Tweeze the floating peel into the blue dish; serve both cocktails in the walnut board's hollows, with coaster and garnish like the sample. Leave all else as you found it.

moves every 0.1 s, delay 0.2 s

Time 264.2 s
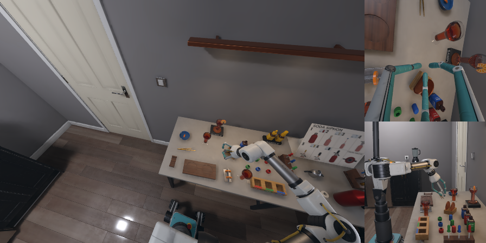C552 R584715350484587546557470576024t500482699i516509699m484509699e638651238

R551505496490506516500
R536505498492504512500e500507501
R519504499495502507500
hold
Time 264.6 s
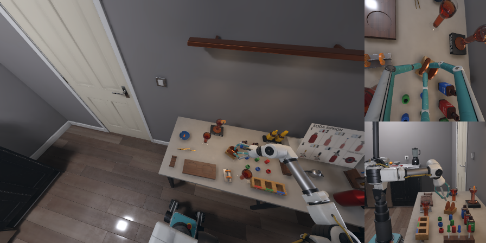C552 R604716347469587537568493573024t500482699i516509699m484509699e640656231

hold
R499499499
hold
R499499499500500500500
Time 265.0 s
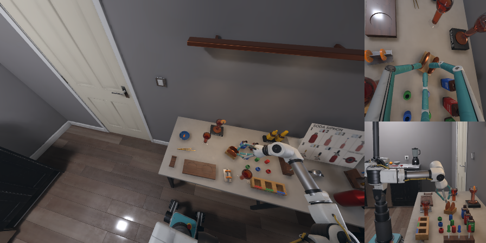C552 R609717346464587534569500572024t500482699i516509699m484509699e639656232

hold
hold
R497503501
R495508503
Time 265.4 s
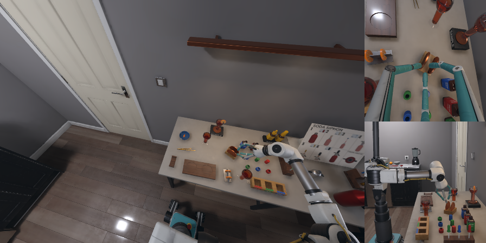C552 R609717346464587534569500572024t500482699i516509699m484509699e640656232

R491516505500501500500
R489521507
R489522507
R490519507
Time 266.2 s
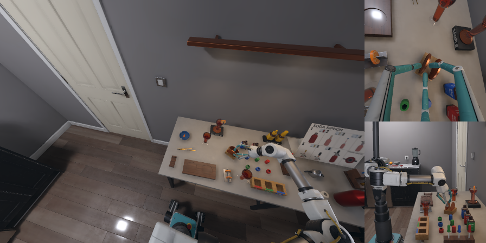C552 R605725349464587534570501572024t500482699i516509699m484509699e639660235

hold
Rt500503500i498499500m502499500
Rt500505500i496498500m504498500
Rt500505500i496498500
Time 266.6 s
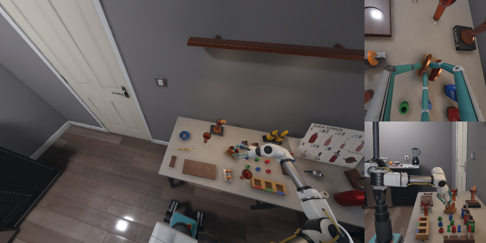C552 R605727350464587534570501572024t500482699i516509699m484509699e639660236

Rt500505500i496498500m504498500
Rt500505500i496497500m504498500
Rt500505500i496497500m504498500
Rt500505500i496497500m504498500
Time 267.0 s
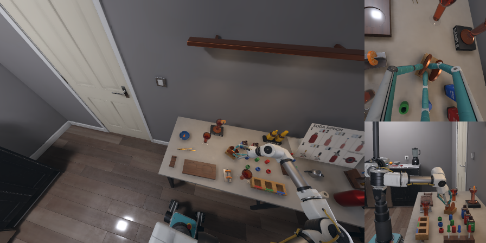C552 R605727350464587534570501572014t500488699i512507699m488507699e639660236

Rt500501500i500499500m504497500
Ri501500500m504497500
Rm504496500
Rm505496500
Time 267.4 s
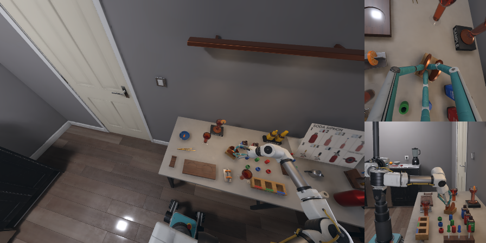C552 R605727350464587534570501572007t500491700i509505700m492506700e639660236

Rt500508497i491495496m508494496
Rt500521491i476486488m523486487
Rt500531485i464479479m534479477
Rt500533484i464478478m536477476
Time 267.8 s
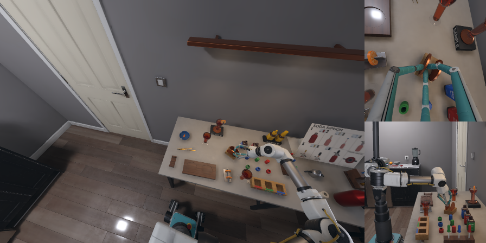C552 R605727350464587534570500572006t500490700i510505700m495504701e639660236

Rt500531485
hold
hold
hold
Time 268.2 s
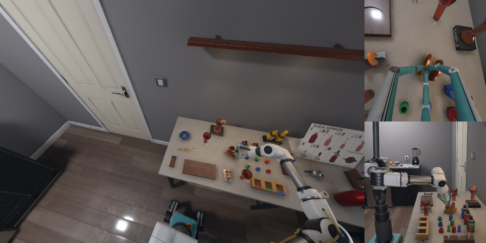C552 R605727350464587534570501572000t500493698i505504698m498504699e639660235

hold
hold
hold
R498492499
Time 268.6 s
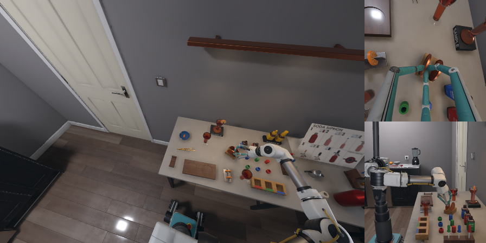C552 R605727350464587534570501572000t500493698i505504698m498504699e639660235

R497485499500501500500
R493474496499506500500
R486467491498513501500
R473467482497523504500
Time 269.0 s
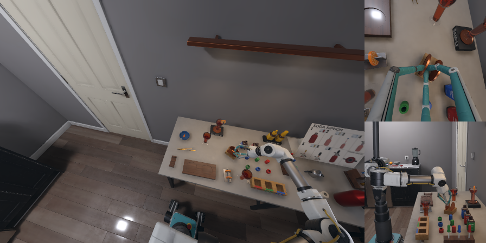C552 R604726350464587535570501572000t500493698i505504698m498504699e639660235

R460471474497533508500e506485470
R450482467497541513500e506488464
R443491462497545518500
R441500460497545524500
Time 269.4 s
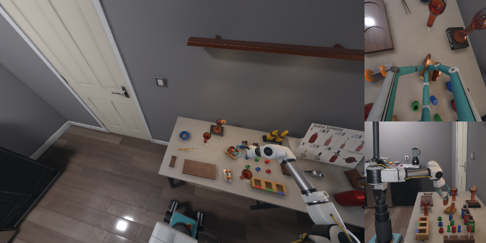C552 R599716346469587539583504555000t500493698i505504698m498504698e640655230

R440505459498544529500
R442509460498541534500
R444512461498539538500
R447516463498535541500
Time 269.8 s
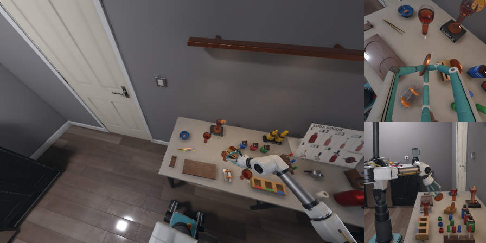C552 R584715337473582550596522516000t500493698i505504698m498504698e642654219

R450519465497531543500
R455523468497527544500
R461525472496522543500
R470524479497516537500
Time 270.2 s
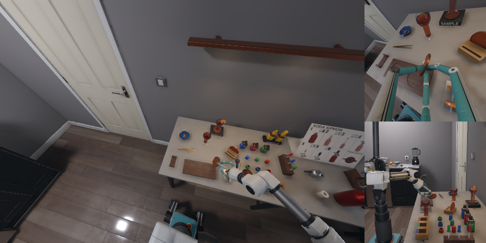C552 R564719325464568564574562474000t500493698i505504698m498504698e642658208

R479519485497511528500
R488512492
R493506496499503508500
hold
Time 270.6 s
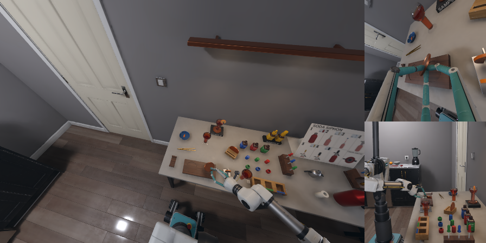C552 R553726318453553570535585460000t500493698i505504698m498504698e641663201

hold
hold
hold
hold
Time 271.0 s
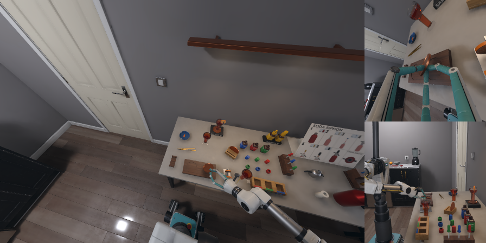C552 R552727317451550571528587458000t500493698i505504698m498504698e641664200

hold
R496499500
R494499501
hold
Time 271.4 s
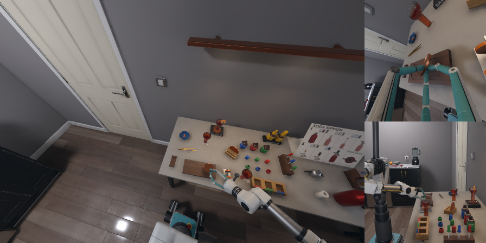C552 R552728317451550571528587458000t500493698i505504698m498504698e641664200

R494499500
hold
hold
hold
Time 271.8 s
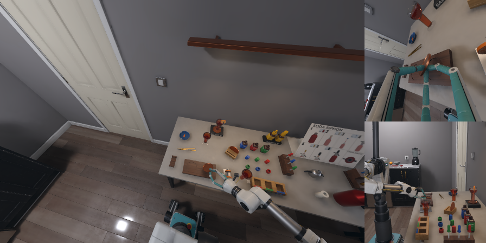C552 R552728317451550571528587458000t500493698i505504698m498504698e641664200

R496503499
R495507498e500499503
R495512498501500499500
R495514498
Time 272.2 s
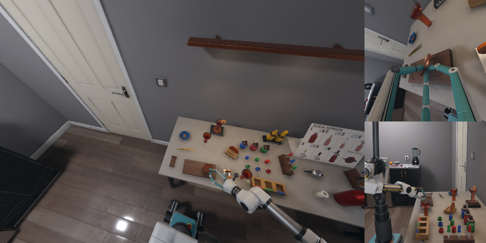C552 R552728317451550571528587458000t500493698i505504698m498504698e641664201

R495513498
R496509498
hold
R497502499t500523490i473483485m527482484
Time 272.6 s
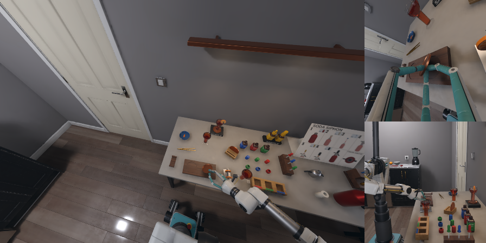C552 R551732317451550571528587459000t500493698i505504698m498504698e641665202

Rt500508497i490494496m510494496
Rt500499500i501500500m499500500
Rt500499500i501501500m499501500
Rt500499500i501500500m499501500
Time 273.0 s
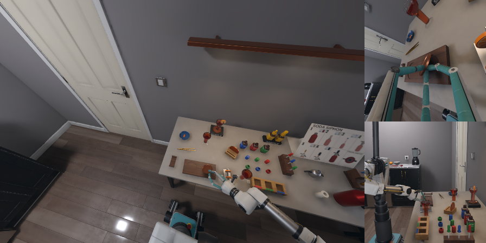C552 R551733317451550572528587459000t500493698i505504698m498504699e641665202

Rt500499500i501500500m499501500
Rt500498500m498500500
Rt500498499m499500499
Rt500499499
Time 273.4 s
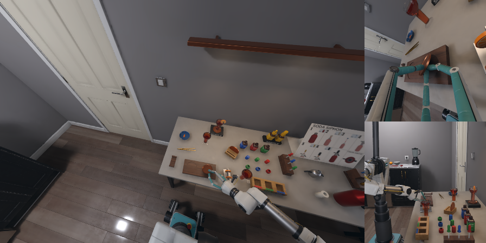C552 R551733317451550571528587459005t500491699i507506698m496506699e641665202

Rt500501500
Rt500499501i503501500m496501501
R496499500t500496501i505502501m493502501
R495499501t500496501
R494499502t500492501i508503501m491503501
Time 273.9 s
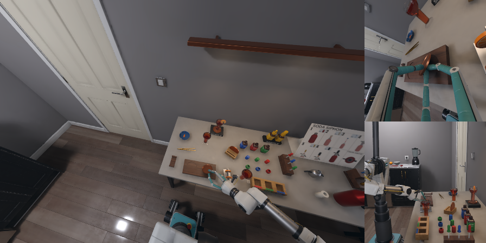C552 R551733317451550571528587459007t500489698i508506698m494507699e641665202

R494499502t500497500i503501500m496501500
R495499502t500493500i507503500m493503500
R495498502t500498500i502501500m498500500
R495498503t500493500i507503500m494503500
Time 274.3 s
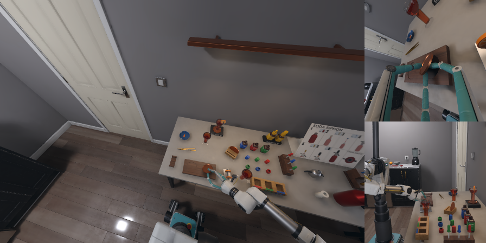C552 R551733317451550571528587459024t500482699i515509699m485510700e641666203

R495498503t500497500i503501500m497501500
R495499502t500492500i507503500m493504500
R495499502t500498500i502501500m498501500
R495499502t500493500i506503500m494503500
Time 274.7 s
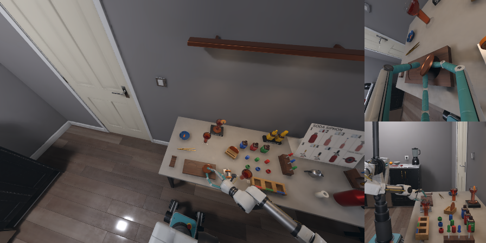C552 R550733318451550571528587459036t500476699i521512699m480512700e641666205

R495498502t500498500i502501500m498501500
Rt500493500i507504500m493504500
Rt500489500i510505500m490505500
Rt500484500i514508500m486508500
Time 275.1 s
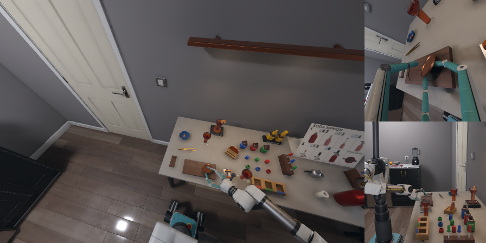C552 R550733319451550571528587459046t500470699i525515699m475515700e641666206

Rt500485500i514507500m486507500
Ri510505500
hold
hold
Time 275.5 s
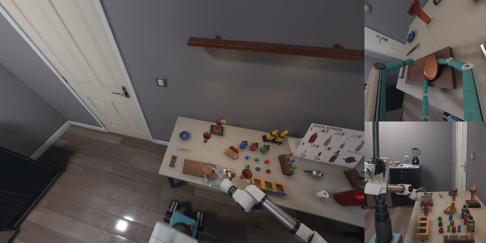C552 R549733319451550571528587459079t500454699i539523700m461523700e641666206

hold
Ri499499500
hold
hold
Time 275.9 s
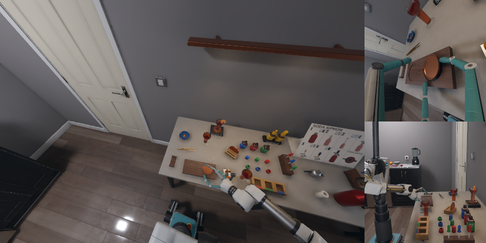C552 R549733319451550571528587459089t500450699i545526700m456525700e641666206

hold
hold
R498500499i499499500
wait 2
Ri499499500
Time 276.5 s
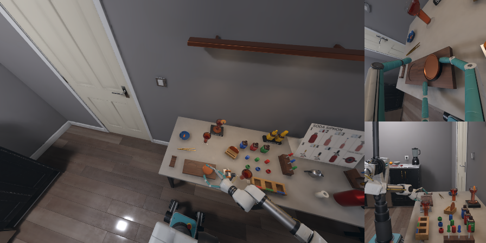C552 R549733319451550571528587459088t500450699i544526700m456525700e641666206

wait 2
R498500499t500501500i499499500m501500500
R498501499t500503500i497498500m503499500
R499501498t500504500i495497500m505497500
R498501498t500512499i485491498m515492498
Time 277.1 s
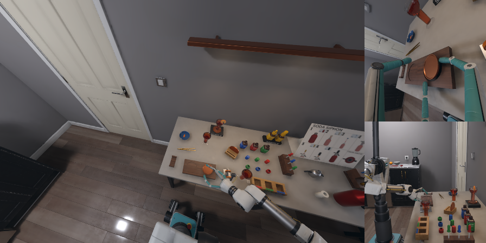C552 R550733319451550571528587459087t500450699i543525700m457525700e641666206

R498501498t500521496i473485494m527485494
R498501499t500526494i467481491m532482491
R498501499t500493502i509505502m491505502
Rt500484504i524513505m476514505
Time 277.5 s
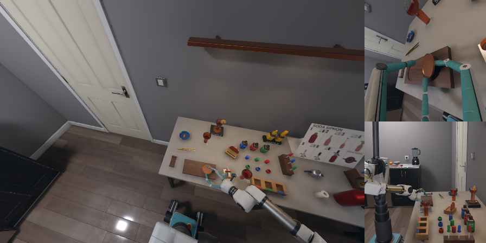C552 R550734319451550571528587459044t500468697i523513696m477513696e641666205

Ri527516506m472516506
Rt500502500i504502501m497502501
R496499500t500499500i501501500m500501500
R496498500t500493500i506504500m496503500
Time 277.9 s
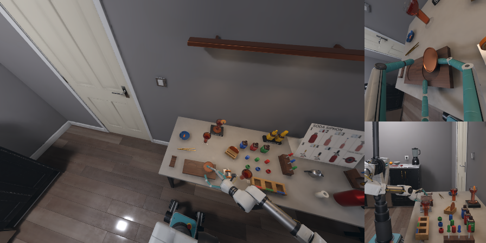C552 R550734319451550572528587459075t500458700i539522700m461522700e641666205

R495497501t500489500i509506499m493505499
R495496501i510506500
R495497501i508506500m495503500
Rm497502500
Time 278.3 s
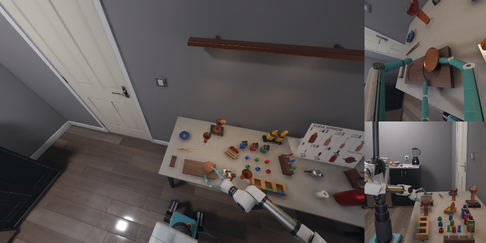C552 R550733319451550572528587459085t500451700i543524699m458524699e641666205

Rm499500500
Ri503503500m501499500
R497500499i502502500
hold
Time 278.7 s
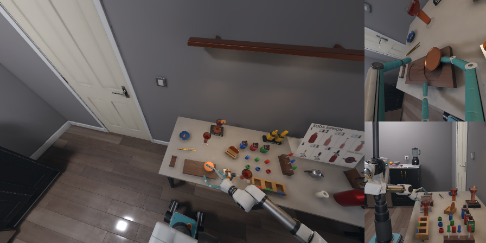C552 R550733319451550572528587459091t500450699i546527700m455526699e641666206

Ri501502500
Ri500502500
Ri500501500
Ri499501500
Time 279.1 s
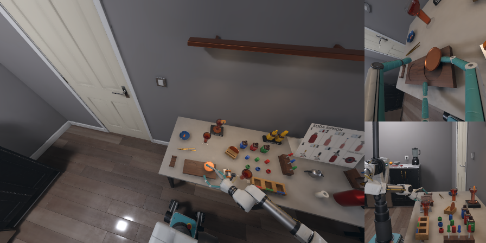C552 R550733319451550572528587459090t500450699i546526699m456525699e641666206

hold
Ri498501500
hold
R496499497i498501500
R495499495i497500500
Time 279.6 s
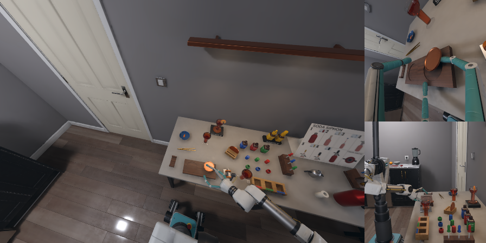C552 R550733319451550572529587459090t500450699i546526699m456525699e641666206

R494499491
R493500488
R491500486i498500500
R489499485
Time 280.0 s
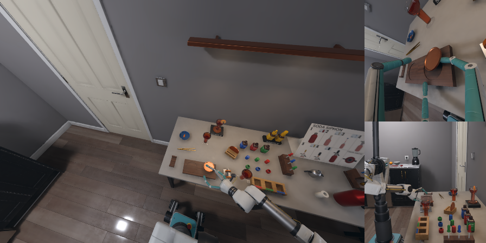C552 R549733318451550572529587459089t500450699i544526699m456525699e641666205

R488499486i499500500
R487499486
R486500488i500499500
R487499490
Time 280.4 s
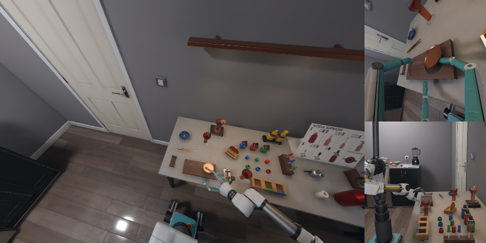C552 R547733314451550572528587459088t500450699i543526699m456525699e641667202

R489500492
R492499495i500499500
R494499496
R496499498
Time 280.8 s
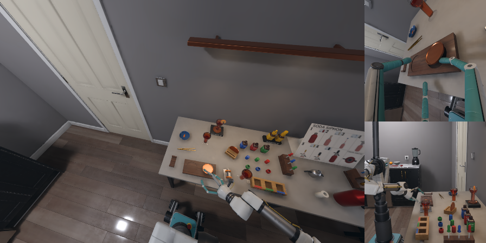C552 R544733311451550572528587459088t500450699i543526699m456525699e641668202

Ri500499500
hold
Ri501498500
hold
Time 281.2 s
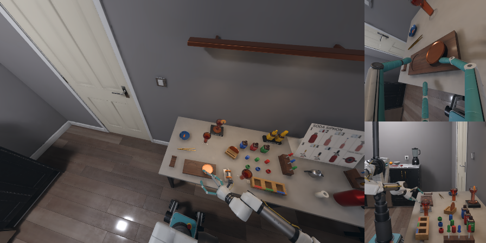C552 R543733310451550572528587459088t500450699i543526699m456525699e641668202

hold
R497499498
R496499496i500501500
R496499495
R496499496499500499500
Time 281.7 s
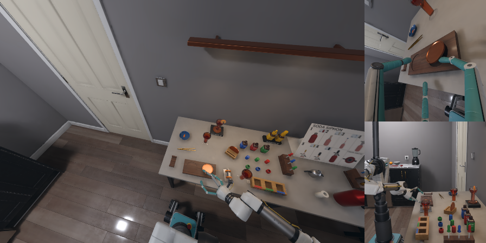C552 R543733310451550571528587459088t500450699i544524699m456525699e641668202

R495499499494501495500
R494498502488500491500e502495526
R493498505483500488500i500499500
R493498506480500486500
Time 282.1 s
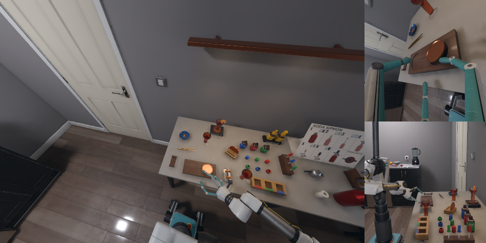C552 R542733309452552571529586458089t500450699i544526699m456525699e641668202

R493498505479500485500
R493498505479500485500
R493499505479500485500
R493499505479500485500
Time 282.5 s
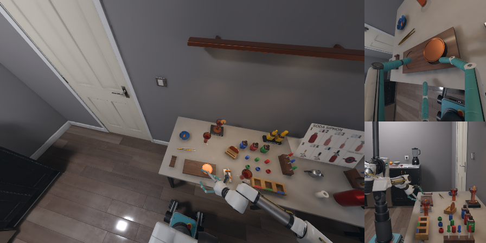C552 R541734310460570559540571442089t500450699i544525699m456525699e641667218

R493500506479500485500
R494500506479500485500
R494501506479500485500i500501500
R494501505480500486500e475487556
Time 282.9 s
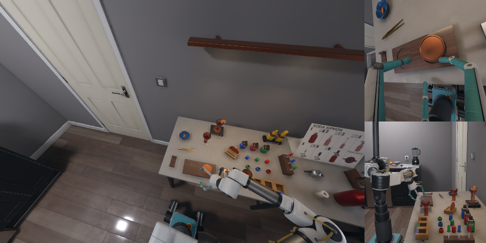C552 R540735310473587540549549428088t500450699i544524699m456525699e638664240

R496500502486500490500
R498499499492500494500
R500499496i499502500
R501499495
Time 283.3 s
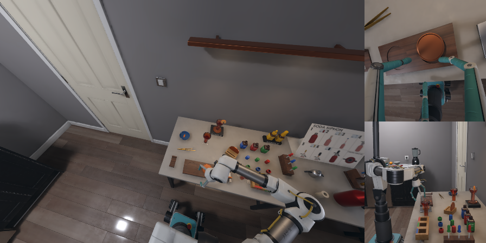C552 R540736310485596522555526420088t500450699i544524699m456525699e630660259

R500500496i500502500
R500500497i500502500
hold
hold
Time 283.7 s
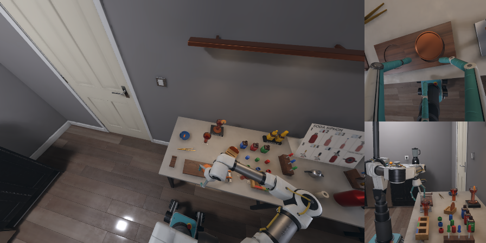C552 R541736309489598517556521419088t500450699i543525699m456525699e629659260

R499499498
hold
Ri500503500
hold
hold
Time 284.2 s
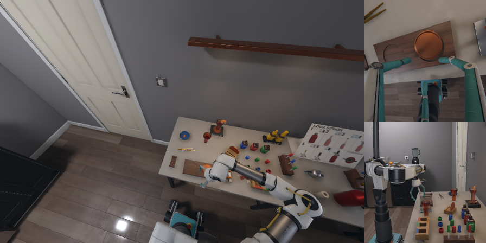C552 R541736309489598517556521419088t500450699i543525699m456525699e629659260

Ri501502501
hold
R500500500
R500500500
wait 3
R500494500i502501500
R500488501500501500500t500497500i505503500m498501500
R503478508498505499500t500495500i506503499m497502500
R506471517496510497500t500496500i503501499
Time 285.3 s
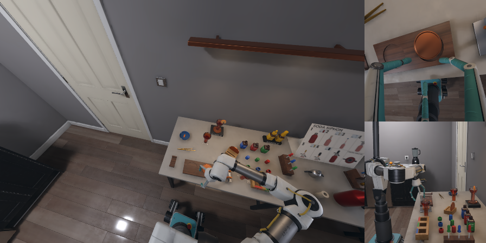C552 R541736309489598517556521419088t500450699i543526700m456525699e630659260

R512472530491516495500
R515479538487519494500i500499500
R515489536486518494500
R511497527488514495500
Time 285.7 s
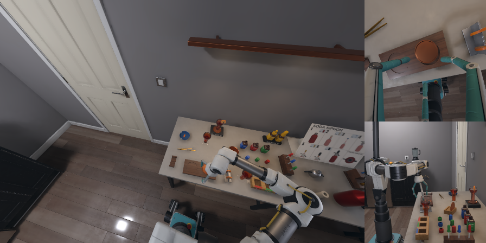C552 R544728315494599513546514413097t500445699i547528699m453527699e628655263

R506500515
R502500507497504498500
R500499502
Re501497499
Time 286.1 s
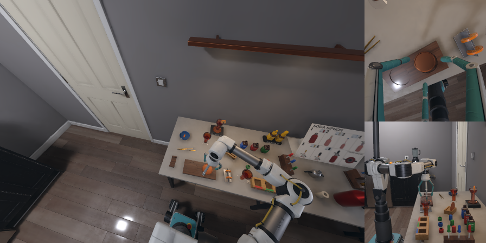C552 R549727322499600500533501406097t500445699i548528699m453527699e622654271

R499499500500500500500
hold
hold
hold
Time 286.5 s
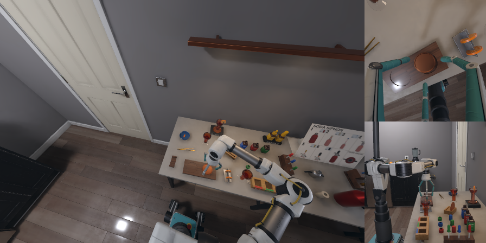C552 R549727322500600500533500405097t500445699i548528699m453527699e622653271

R499503499
R499508499
R499516498
R498522498
R498524498
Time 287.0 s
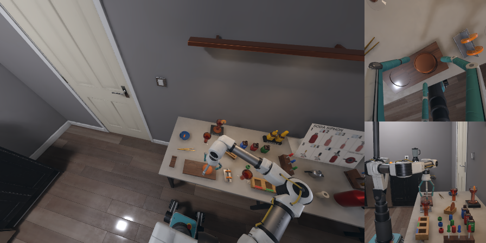C552 R549728322499600500533500405097t500445699i548528699m453527699e622653271

R498522499
R499516499
R499510499
hold
